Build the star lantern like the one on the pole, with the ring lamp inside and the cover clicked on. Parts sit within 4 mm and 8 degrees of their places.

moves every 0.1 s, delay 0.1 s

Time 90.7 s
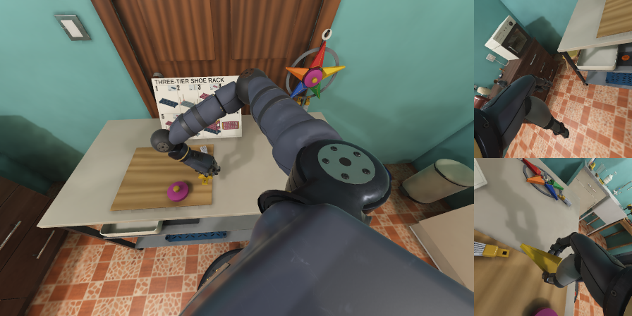C553 R476637339499600500600501493040t516517624i524569625m507573625r490541557l478541552e519556356 L385609203500600500575500434096t515512623i521394624m504394625r487393622l472396602e439604131 E451552

R551499519500513500500r499501499l500501499
R550500518500514499500e552494503
R550500518500514499500e552495499
R550500519500513500500e553496495
R551500519500513500500e552495492
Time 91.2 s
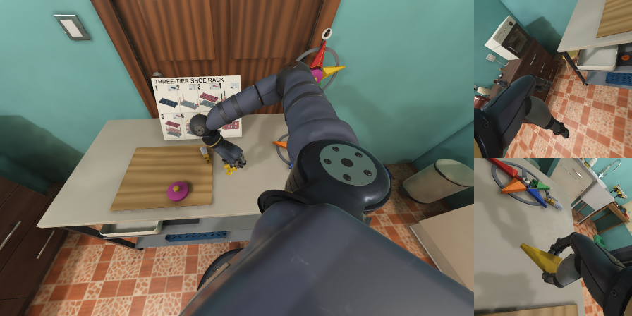C553 R503637349499600501595501469040t516517624i524569625m507573625r490542556l478542551e547554357 L385609203500600500575500434096t515512623i521394624m504394625r487393622l472396602e439604131 E451552

R551500518500514500500
R550500518500514499500
R549499519500513499500
R550500519500513500500
R551500519500513500500
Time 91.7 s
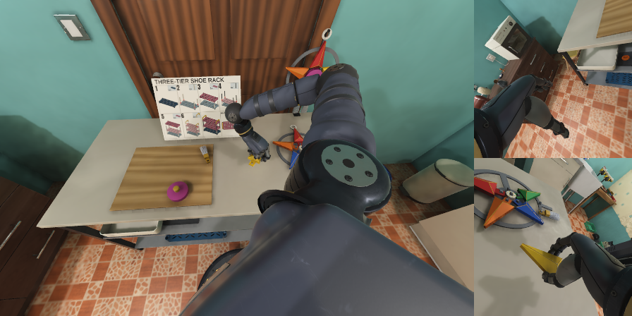C553 R530636359499600500584501446040t516517624i524569625m507573625r490542556l478542551e573553348 L385609203500600500575500434096t515512623i521394624m504394625r487393622l472396602e439604131 E451552

R551500519500514499500
R550500519500514499500
R549500519500513500500
R549500519500513500500
R550500518501513499500
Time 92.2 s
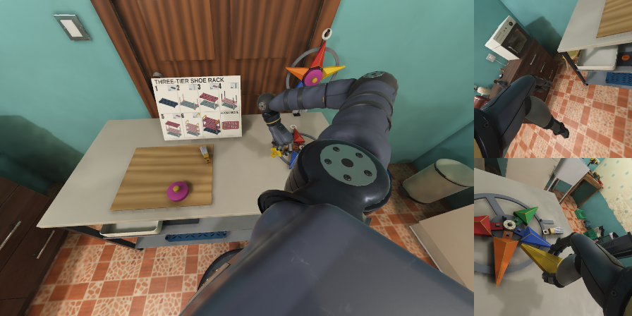C553 R557636369499600500568500427040t516517624i524569625m507573625r490542556l478542551e588553338 L385608203500600500575500434096t515512623i521394624m504394625r487393622l472396602e439604131 E451552

R550500518501513499500
R550499519500513500500
R550499519500514500500
R550500519500514499500
R549502519500513499500
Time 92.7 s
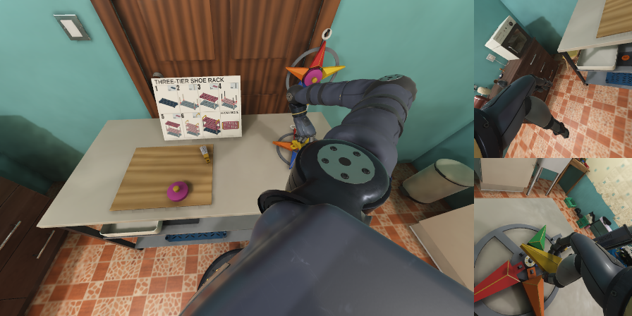C553 R581636378499600500550500413040t516517624i524569625m507573625r490542556l478542551e592552334 L385608203500600500575500434096t515512623i521394624m504394625r487393622l472396602e439604131 E451552

R548505518501512500500
R540512515501511500500
R531518511500508499500
R517519508500504499500
R507517504501502499500
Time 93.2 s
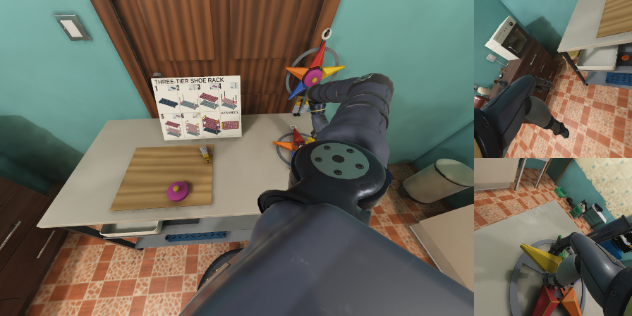C553 R602643385500600500533500405040t516517624i524569625m507573625r490542556l478542551e582555342 L385608203500600500576500434096t515512623i521394624m504394625r487393622l472396602e439604131 E451552

R502510501
hold
hold
hold
hold
R499501500500499500500
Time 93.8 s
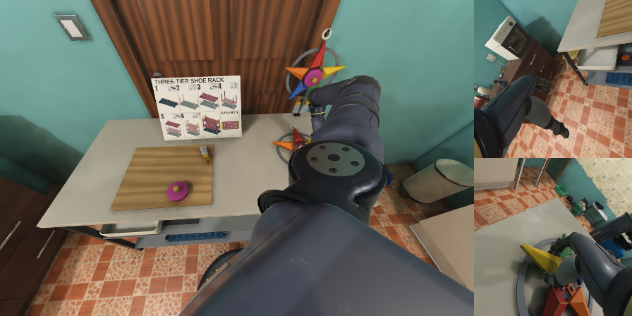C553 R603646386500600501532500405040t516517624i524569625m507573625r490542556l478542551e580557343 L385608203500600500576500434096t515512623i521394624m504394625r487393622l472396602e439604131 E451552

R499503500500498500500
R499504500499497501500
R499505501
R499505501500499500500
R499505500
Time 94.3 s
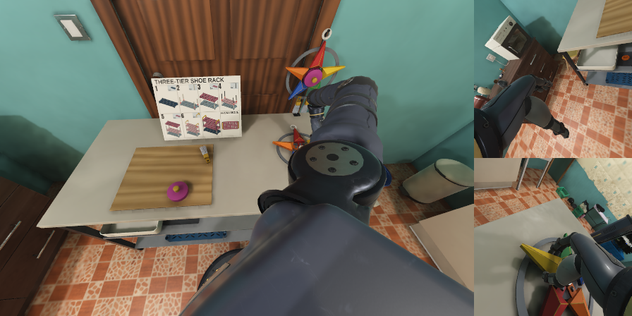C553 R602647386499600500535500406040t516517624i524569625m507573625r490542556l478542551e579558344 L385608203500600500575500434096t515512623i521394624m504394625r487393622l472396602e439604131 E451552

R500504499
R500505500
R500505500
R500505500
R500503500
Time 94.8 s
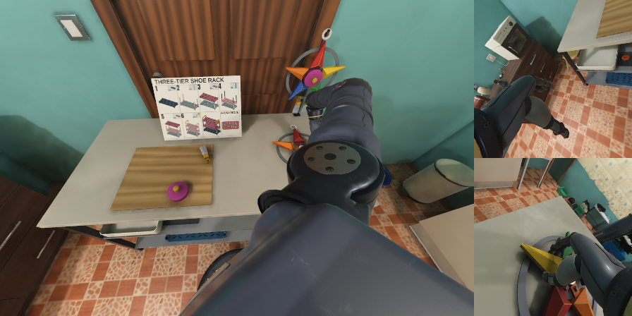C553 R602650386500600500535500406040t516516624i524569625m507573625r490542556l478542551e577559345 L385608203500600500575500434096t515512623i521394624m504394625r487393622l472396602e439604131 E451552

hold
hold
R500501500t500510498i500495499m499494498r500501500
R500502500t500504500i500498500m500498500
Rt500499500i500501500m500501500r500499500
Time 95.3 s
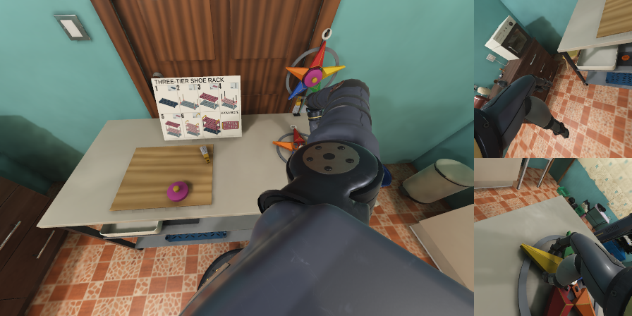C553 R602651386500600500535500406040t516516624i524569625m506573625r490543556l478542551e577560346 L385609203500600500575500434096t515512623i521394624m504394625r487393622l472396602e439604131 E451552

Rt500498500i500503500m500503500r500499500
Rt500497500i500504500m500504500
Rt500498500
Rt500499500i500504500r500500501l500499501
R500498500t500502500i500504500r500498503
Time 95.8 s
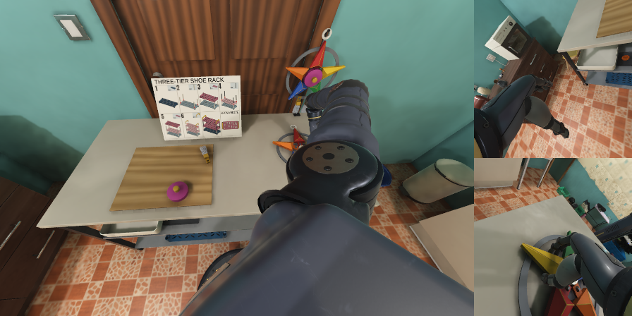C553 R602651386500600500535500406048t516513624i524574625m506577625r490542556l478542551e576560345 L385608203500600500576500434096t515512623i521394624m504394625r487393622l472396602e439604131 E451552

R500490500t499503500i500504500r500499506l501498505
R499480499r500499504l501499503
R493470498500502500500r500500503l501499506
R484466497500506500500r500500502
R468474495500511500500r500500502l500499504
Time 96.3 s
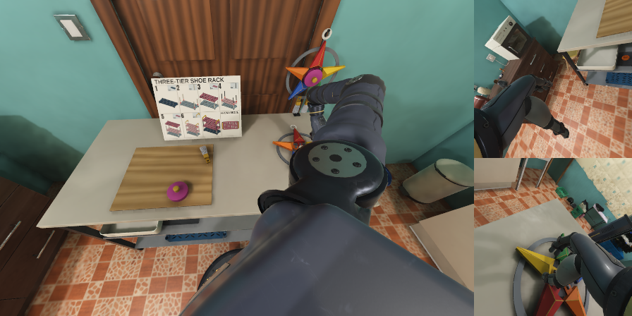C553 R599640386500600500532500405047t515515624i524578625m506577625r490540562l479540558e584554341 L385608203500600500576500434096t515512623i521394624m504394625r487393622l472396602e439604131 E451552

R455486494500514500500r500500502
R448495493499516500500r500500502
R447498493499517500500r500500502
R446500492500517500500
R446500492500517501500
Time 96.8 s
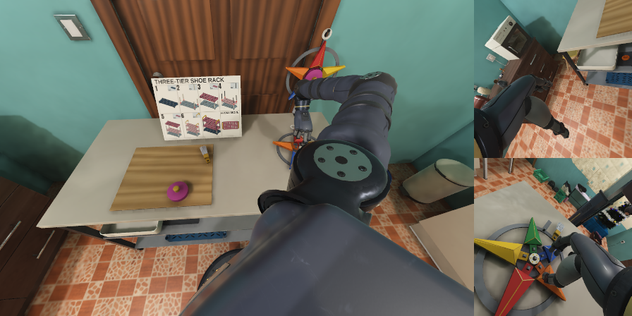C553 R573636382501600500504500400047t515515624i524578625m506577625r490540565l478539559e585553340 L385608203500600500575500434096t515512623i521394624m504394625r487393622l472396602e439604131 E451552

R447500492500518501500
R447500493500518501500
R447500493500517500500
R447500492499517500500
R447500492500517501500
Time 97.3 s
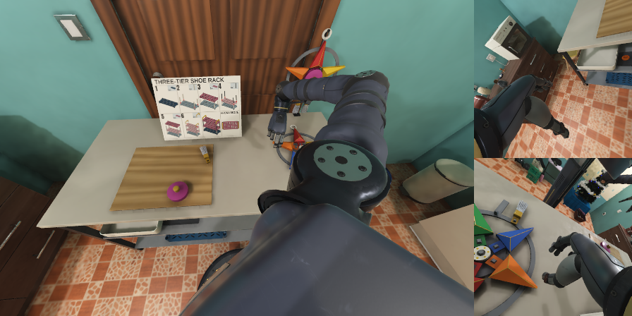C553 R544636378501600500472500404047t515515624i524578625m506577625r490540566l478539559e581554343 L385608203500600500575500434096t515512623i521394624m504394625r487393622l472396602e439604131 E451552

R447500493500517501500
R447500493500517501500
R447500493500517501500
R447500492500517500500
R448500492500518500500
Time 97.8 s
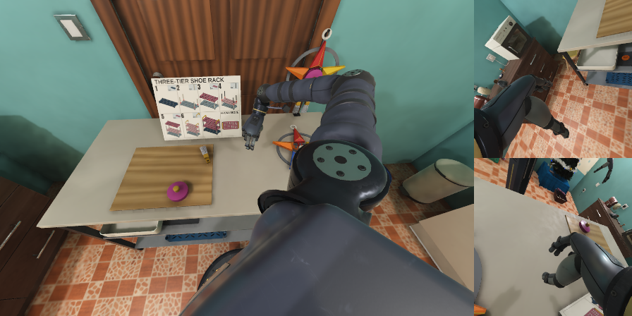C553 R516636374501600500444500417047t515515624i524578625m506577625r490540566l478539559e575555347 L385608203500600500575500434096t515512623i521394624m504394625r487393622l472396602e439604131 E451552

R447500492500518501500
R447499493500517501500
R448499493500517500500e480498510
R448500493501517500500e479499509
R447500493501517501500e477502509
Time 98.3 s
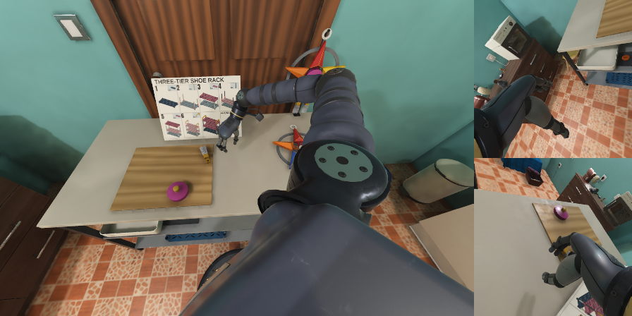C553 R488636370501600500421501439047t515515624i524578625m506577625r490540566l478539559e565555351 L385609203500600500576500434096t515512623i521394624m504394625r487393622l472396602e439604131 E451552

R449501492500516501500e475501509
R454504493500515501500
R462507495501513500500
R475511497500508500500
R487512498500504501500
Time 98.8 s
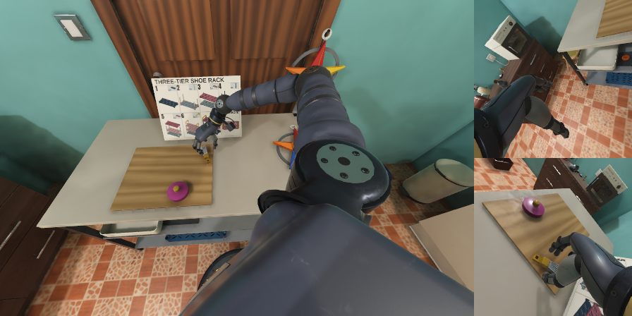C553 R466639367501600500408500460047t515515624i524578625m506577625r490540566l478539559e553556355 L386609203500600500576500434096t515512623i521394624m504394625r487393622l472396602e439604131 E451552

R496508499
hold
hold
hold
R500509500t500505500i500495500m500495500
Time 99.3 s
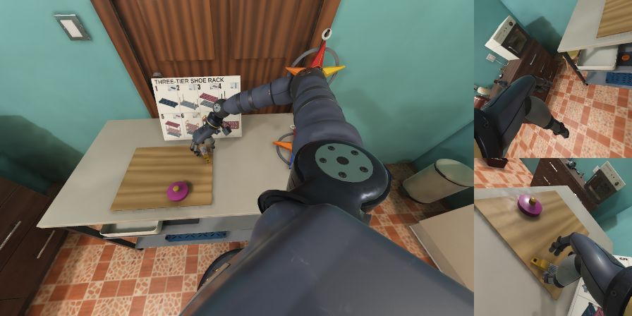C553 R465641367500600500408500461047t515515624i524578625m506577625r490540566l478539559e552557356 L385609203500600500575500434096t515512623i521394624m504394625r487393622l472396602e439604131 E451552

R500517501500501499500
R500519501t500505500i500495500m500495500
R500515501501500500500t500504500i500495500m500495500
R500510500t500504500i500495500m500495500
R500507500t500504500i500495500m500495500
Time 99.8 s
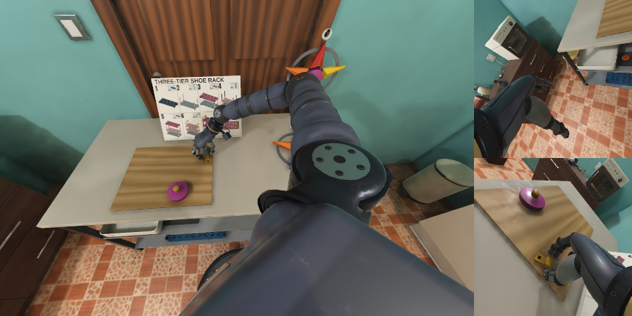C553 R465649367500600500408500462034t515522624i524570625m506570625r490540566l478539559e549560356 L385609203500600500575500434096t515512623i521394624m504394625r487393622l472396602e439604131 E451552

Rt500505500i500495500m500495500
Rt500505500i500495500m500495500
Rt500505500i500495500m500495500
Rt500505500i500495500m500495500
Rt500502500i499499500m500499500
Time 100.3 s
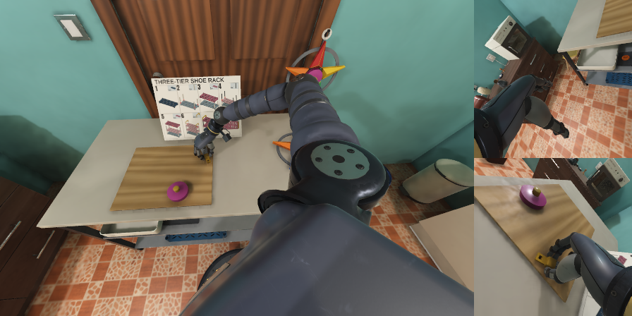C553 R464650367500600500408500462021t515527625i524563626m506563626r490540566l478539559e549561356 L385609203500600500576500434096t515512623i521394624m504394625r487393622l472396602e439604131 E451552

Rt500507498i499498499m500498498
Rt501512496i499496498m500496497r500500497l501500497
Rt501514496i499494498m499494497
Rr500500497
Ri499493498m499493498r500500497l501501497
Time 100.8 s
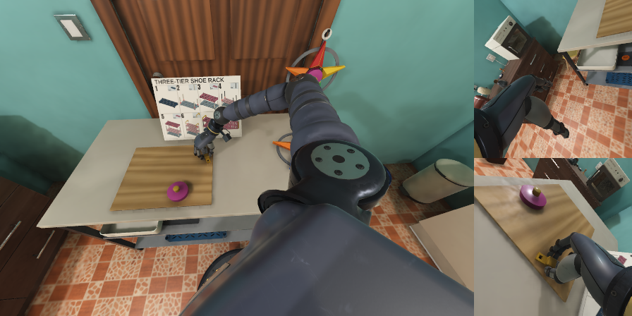C553 R464650367500600500408500462019t515529624i524563625m506563625r490540563l479539557e549561356 L385609203500600500576500434096t515512623i521394624m504394625r487393622l472396602e439604131 E451552

Rm500493498
Rr500500497
R500498500r500501497l500500498
R500489500
R502479499500499500500r500501498l500500498
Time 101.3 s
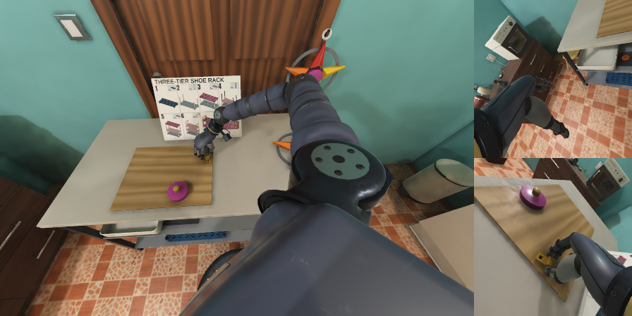C553 R465649367500600500408500462019t515529624i524563625m506563625r490540559l479540553e549561356 L385609203500600500576500434096t515512623i521394624m504394625r487393622l472396602e439604131 E451552

R509471498500495500500
R517470497500490500500
R524478496500485500500r500501499l500501499
R529489495499482500500
R531496495499481500500
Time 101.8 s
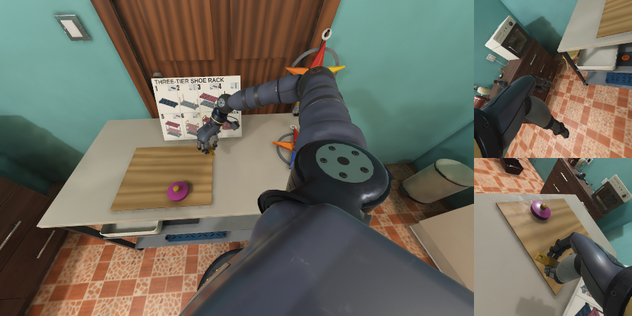C553 R472637366500600501415500447019t515529624i524563625m506563625r490541557l478541552e556556355 L385609203500600500575500434096t515512623i521394624m504394625r487393622l472396602e439604131 E451552

R531499495500481500500r499501499l500501499
R530500494500481499500
R531501494500481499500
R531500495499481500500
R531500495499481500500
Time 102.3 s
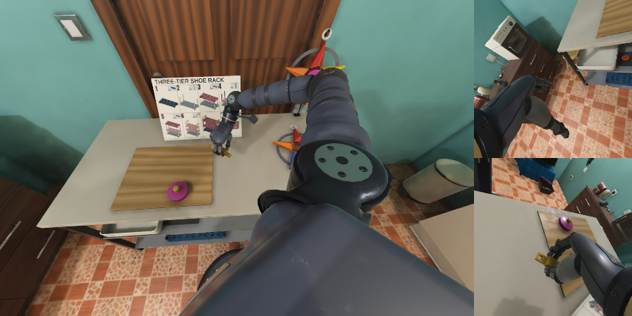C553 R491636363500600500442500419019t515529624i524563625m506563625r490542556l478542551e565556352 L385609203500600500575500434096t515512623i521394624m504394625r487393622l472396602e439604131 E451552

R530500495500481499500
R531500495500481499500
R530500494500481500500
R531500494500481500500
R531500494500480499500
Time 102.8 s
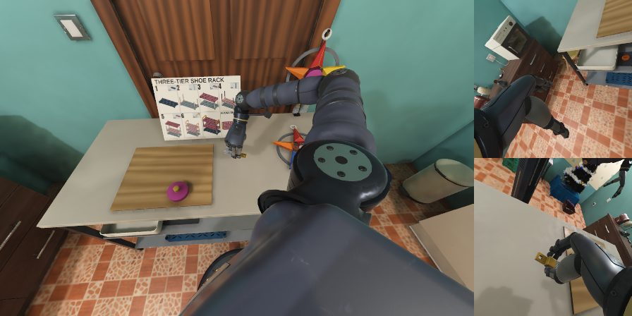C553 R507636360499600500474500403019t515529624i524563625m506563625r490542556l478542551e571555349 L385609203500600500575500434096t515512623i521394624m504394625r487393622l472396602e439604131 E451552

R531500495500481499500
R530500495499481499500
R531500495499481500500
R530500494500481500500
R531500494500481500500
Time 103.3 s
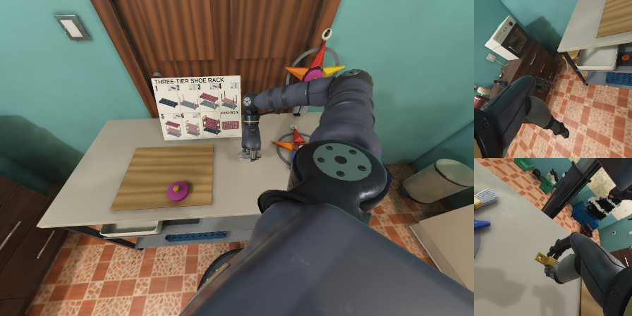C553 R524636357499600500509500400019t515529624i524563625m506563625r490542556l478542551e577554345 L385609203500600500575500434096t515512623i521394624m504394625r487393622l472396602e439604131 E451552

R530500494500481499500
R530500495500481499500
R530500495500481500500
R531500494500481500500
R531500494500481499500
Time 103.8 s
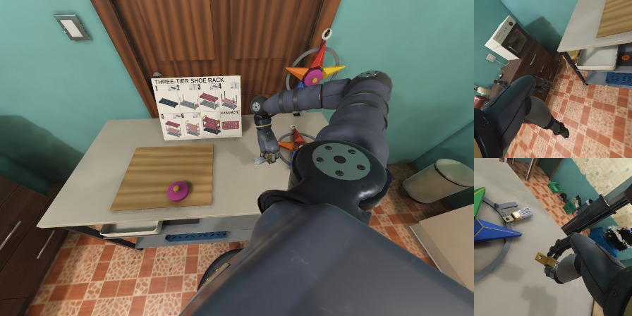C553 R540636354499600500543500410019t515529624i524563625m506563625r490542556l478542551e585553340 L385609203500600500575500434096t515512623i521394624m504394625r487393622l472396602e439604131 E451552

R531499494500481499500
R531499495500481500500
R530500495500481500500e518499483 Le500500500
R531500494500481499500
R530500494500481500500
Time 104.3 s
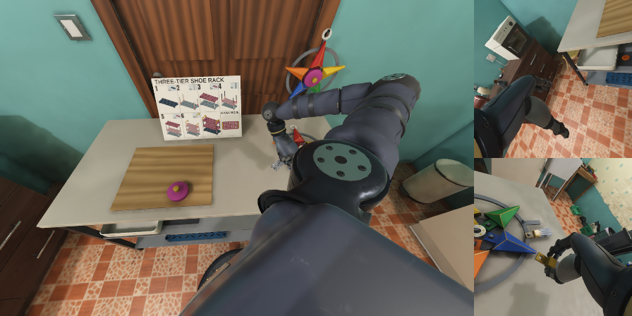C553 R556636351500600500572500431019t515529624i524563625m506563625r490542556l478542551e595551332 L385609203500600500575500434096t515512623i521394624m504394625r487393622l472396602e439604131 E451552

R531500494500481500500
R531500495500481500500t500512497r500501500
R531500495500481499500
R530500495500481499500
R530500494500481500500
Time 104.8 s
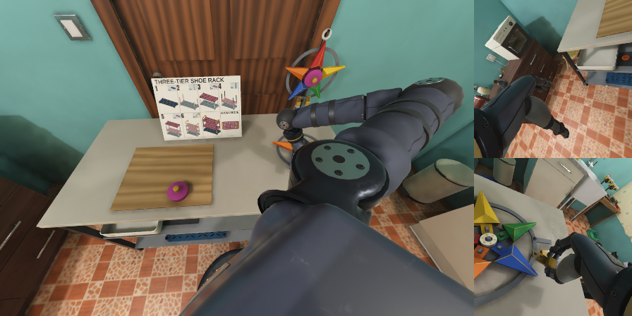C553 R573636348500600500592500460019t515528624i524563625m506563625r490543556l478542551e604547320 L385609203500600500575500434096t515512623i521394624m504394625r487393622l472396602e439604131 E451552

R531500494500481500500e516491471
R531501494500481500500
R530503495501482500500
R527510495501484499500
R522517496500486499500
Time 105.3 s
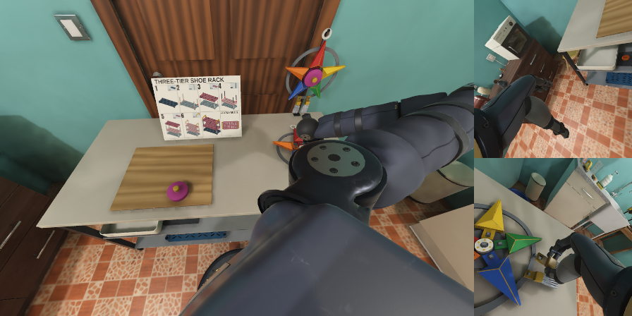C553 R589638345500600500600500493019t515528624i524563625m506563625r490543556l478542551e610540307 L385608203500600500575500434096t515512623i521394624m504394625r487393622l472396602e439604131 E451552

R514520497500491500500
R506518499
R502511500500499500500e499506504
Re500504501
hold
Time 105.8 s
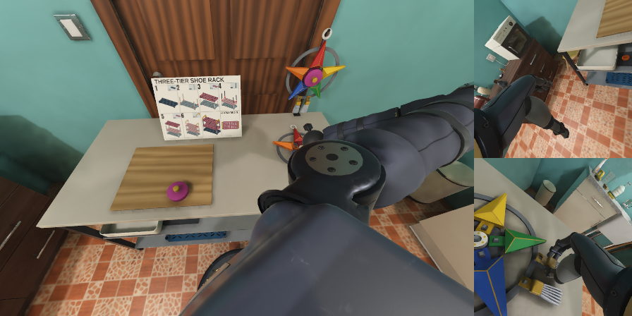C553 R593645344500600500600500502019t515528624i524563625m506563625r490543556l478542551e610541308 L385608203500600500575500434096t515512623i521394624m504394625r487393622l472396602e439604131 E451552

hold
hold
hold
R499501501
R499503501499501500500
R499504502
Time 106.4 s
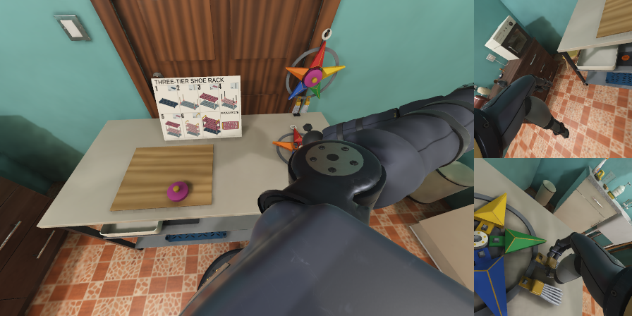C553 R592646345500600499600500501019t515528624i524563625m506563625r490543556l478542551e609541309 L385609203500600500576500434096t515512623i521394624m504394625r487393622l472396602e439604131 E451552

R499505502499501500500
R500505501
R500505501
R500505500
R500506500
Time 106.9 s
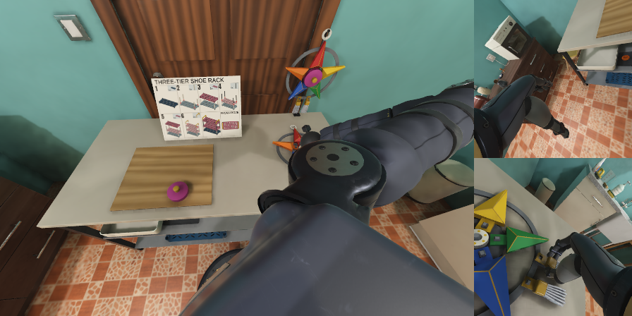C553 R592649345500600498600500500019t515528624i524563625m506563625r490543556l478542551e608543311 L385609203500600500575500434096t515512623i521394624m504394625r487393622l472396602e439604131 E451552

R500506500
R500505500
R500504500
hold
hold
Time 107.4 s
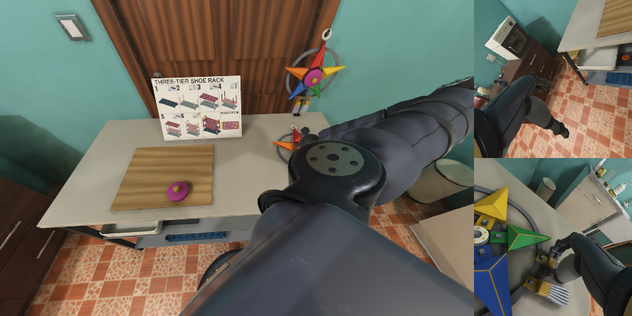C553 R592651345500600498600500500020t515528624i524563625m506563625r490543556l478542551e607543313 L385609203500600500575500434096t515512623i521394624m504394625r487393622l472396602e439604131 E451552

R500501500t501509498i500496499m500495498
R500502500t500503499i500499499m500498499
Rt500499500i500501500m500501500
Rt500498500i500502500m500502500
Rt500497500i500503500m500504500
Rt500496500i500504500m500504500
Rt500493500i500509500m500509500r500498503l500498504
R500498500r500499503l500499503
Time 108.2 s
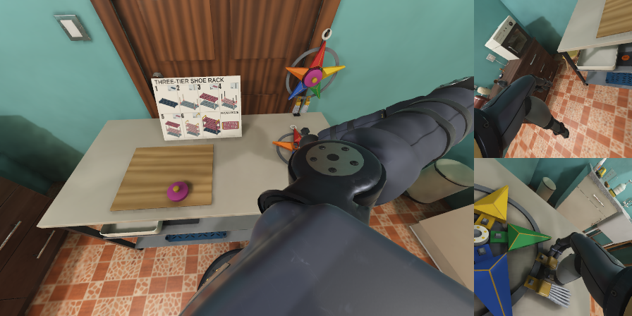C553 R592652345500600498600500500031t514523624i524569625m506569625r490543557l478541551e607543313 L385609203500600500576500434096t515512623i521394624m504394625r487393622l472396602e439604131 E451552

R500489500r500498507l501498506
R499479499m500502500r500500504l501499503e507494484
R494468499500501500500i500501500r500500502e509492479
R487463498500503500500r500500502l500500502e507494482
R471471495500507500500
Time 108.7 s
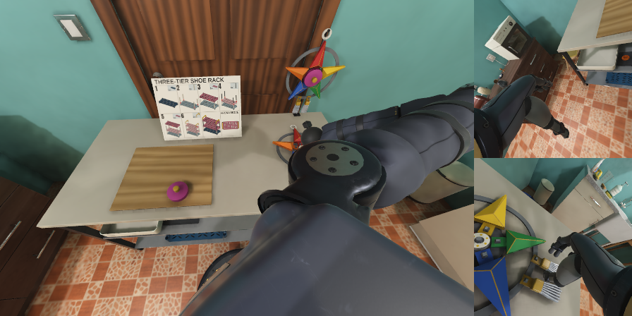C553 R591641345500600498600500499040t514519624i524574625m506574625r490541562l478539556e610541308 L385608203500600500576500434096t515512623i521394624m504394625r487393622l472396602e439604131 E451552

R455483493500510500500r500500502
R447493493499511500500r500500502l501500502
R446498492499512500500
R445500491500513500500r500499501
R445500491500512500500r500499501
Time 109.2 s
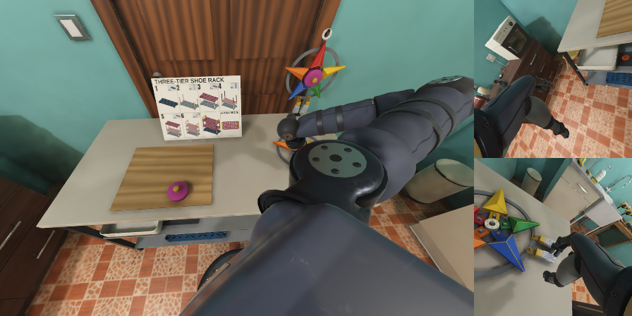C553 R563634340500600498597500477040t514519624i524574625m506574625r490541566l479539560e602547323 L385608203500600500575500434096t515512623i521394624m504394625r487393622l472396602e439604131 E451552

R446500491500512500500
R446500491500512500500
R446500492500513500500
R446500492500513501500
R446500491500512501500e453507530
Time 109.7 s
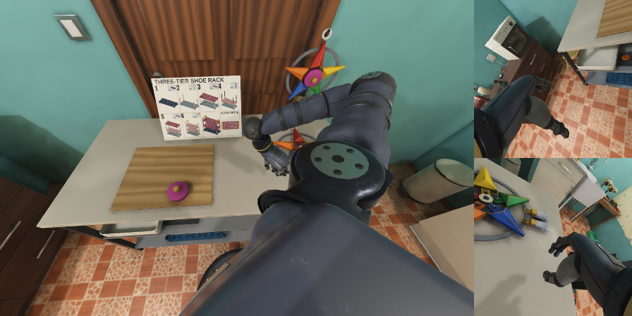C553 R538634336500600499591499458040t514519624i524574625m506574625r490540566l479539560e585553340 L385608203500600500576500434096t515512623i521394624m504394625r487393622l472396602e439604131 E451552

R446500491500512501500
R445500492500512501500
R446501491499513500500
R446500491500513500500
R446500491500512501500
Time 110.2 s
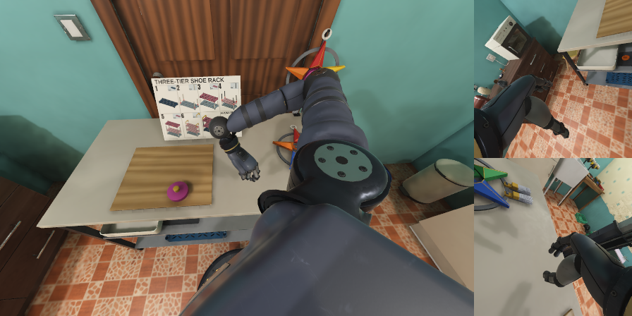C553 R506634331501600499577499437040t514519624i524574625m506574625r490540566l479539560e555558355 L385609203500600500576500434096t515512623i521394624m504394625r487393622l472396602e439604131 E451552

R446500491500512501500
R447500491500512501500
R447500491500512500500
R446500492500512500500e455505499
R446500492500512501500e456503497
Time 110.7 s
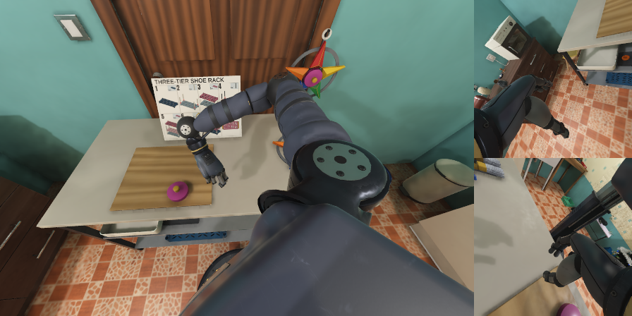C553 R477635327501600499561499421040t514519624i524574625m506574625r490540566l479539560e530562357 L385609203500600500576500434096t515512623i521394624m504394625r487393622l472396602e439604131 E451552

R446500491500512501500
R447500491501512501500
R448500492501512500500
R453502493500511500500
R459504493500509501500
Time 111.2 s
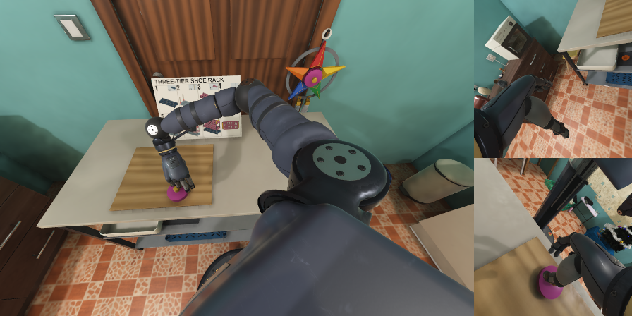C553 R449635322501600499543499410040t514519624i524574625m506574625r490540566l479539560e508564352 L385608203500600500576500434096t515512623i521394624m504394625r487393622l472396602e439604131 E451552

R472507495500507501500
R484508497500504501500
R493506499
hold
hold
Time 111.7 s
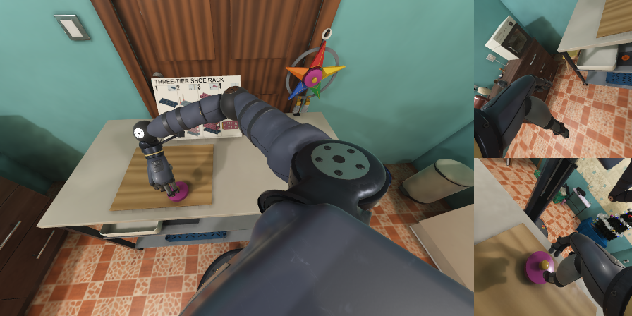C553 R440638321500600499537499407040t514519624i524574625m506574625r490540566l479539560e501567349 L385608203500600500575500434096t515512623i521394624m504394625r487393622l472396602e439604131 E451552

hold
R499507501501500500500t501505500i500496500m500495500
R497513501
R498515500t500505500i500496500m500495500
R499513500t500504500i500496500m500495500
R500509500t500504500i500496500m500495500
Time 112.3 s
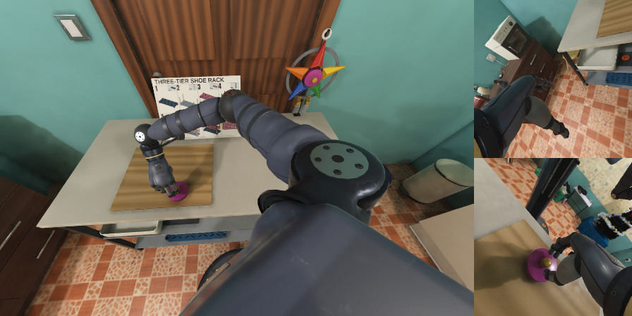C553 R439643321500600500537500407031t515524624i524570625m506569625r490540566l479539560e500569348 L385609203500600500576500434096t515512623i521394624m504394625r487393622l472396602e439604131 E451552

R500505500t500504500i500496500m500495500
R500503500t500504500i500496500m500495500
Rt500504500i500496500m500495500
Rt500504500i500496500m500495500
Rt500502500i500496500m500495500
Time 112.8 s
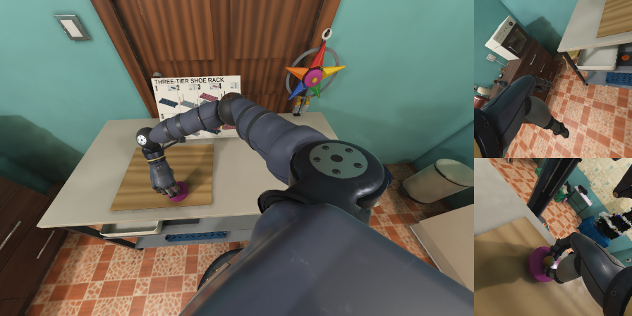C553 R439645321500600500537500407019t515529625i524564625m506561625r490540566l479539560e499570347 L385608203500600500576500434096t515512623i521394624m504394625r487393622l472396602e439604131 E451552

Rt500500499i500501500m500495500
Rm500495500
Rt500501500m500494500
Rt500506499i499498500m500499499
Rt501513497i499494499m499497498r500500498l500500498
